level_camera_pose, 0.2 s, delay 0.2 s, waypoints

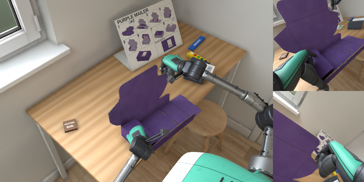R 123 784 853, -22 91 34, -50 -41 77, 0, tips 21 45 80, 17 47 124, 6 44 75, -10 40 66, -22 39 59. L 43 940 600, 30 92 24, 44 9 -89, 73, tips 15 12 123, 15 -108 123, 7 -44 75, -10 -40 66, -21 -39 60. Base. Camera 1014, 0 73 68, 100 0 0
R531696463478591534450459577000t500500500i500500500m500500500r500500500l500500500 L511735400530592524544509411073t500500500i500500500m500500500r500500500l500500500 B500500500

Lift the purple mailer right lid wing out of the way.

R538692459478591534450459577000t500499500i500501500 L509735397525596512522507403073i499500500
